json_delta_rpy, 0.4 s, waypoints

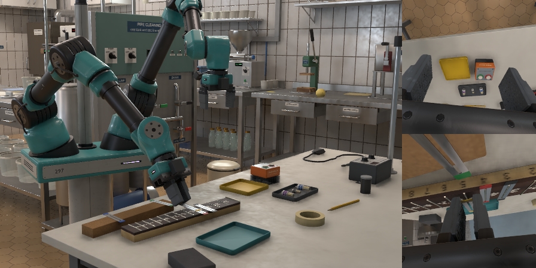R 863 -48 53, 56 13 -82, -19 98 2, 14. L 535 277 247, 0 0 -100, 0 100 0, 94. Camera 1940 -651 438, -84 52 -17, 52 85 1

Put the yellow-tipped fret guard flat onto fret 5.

{"right": {"position": {"x": 2.3, "y": -3.3, "z": -4.4}, "rotation": {"roll": -0.1, "pitch": 0.0, "yaw": 0.0}, "grip": 0.12}}
